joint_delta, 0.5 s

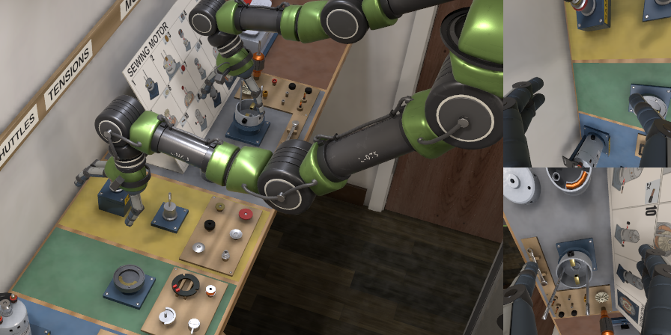R joints 2 47 29 -1 -116 -2, 637 -242 128, 0 0 -100, 100 0 0, 126, tips 0 -75 146, 12 74 147, -12 74 147. L joints -1 36 59 -3 -106 -5, 720 214 170, 47 -2 -88, -88 10 -47, 112, tips 0 65 146, 12 -64 147, -12 -64 147. Torso joints 816. Camera 64 1217 1441, 23 -67 -70, -92 -39 7

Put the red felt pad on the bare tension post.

R500500499500500500500 L435424621387445302461t500479499i500521498m500521498
